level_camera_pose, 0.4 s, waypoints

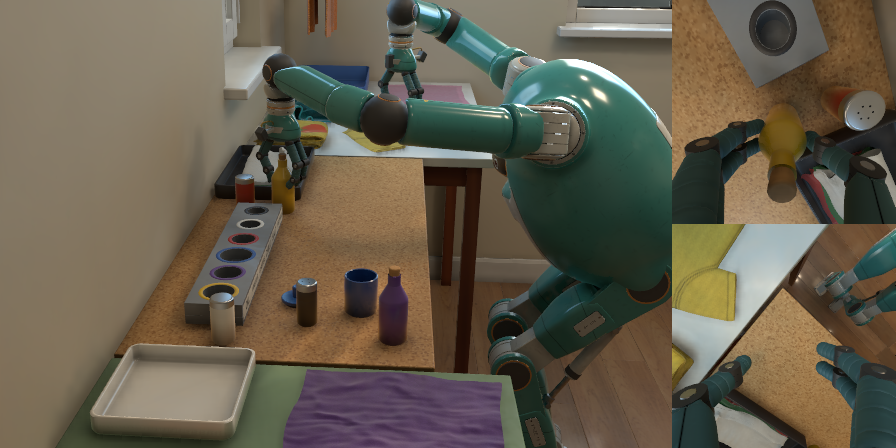R 160 506 2072, 0 100 0, 65 0 -76, 71, tips 0 -45 146, 12 43 147, -12 43 147. L -116 586 1736, 0 100 0, -83 0 56, 41, tips 0 29 145, 12 -28 146, -12 -29 146. Base. Camera 663, 0 37 93, 100 0 0
R540627768500600500565500424071t500500500i500500500m500500500 L471646684500600500417500556041t500500500i500500500m500500500 B500500500

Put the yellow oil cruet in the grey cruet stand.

L471638684500600500416500554026t500478493i500517495m500518495
